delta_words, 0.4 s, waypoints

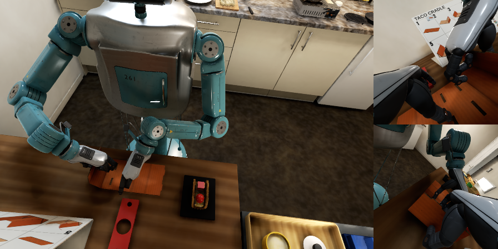R -250 708 345, 1 100 0, 99 -1 -10, 27, tips 17 17 107, 16 75 107, 6 44 74. L -160 722 310, -32 94 -10, 15 15 98, 51, tips 15 -1 125, 15 -92 125, 6 -44 74. Base. Camera 747, 6 78 63, 100 -8 0

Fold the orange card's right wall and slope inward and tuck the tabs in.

R left 12 up 31 away 1 tipright 5 close 4t500504499i500499500m500499500 L right 1 down 13 tipnear 1 open 2t499500499i500500500m500500500 B499500500
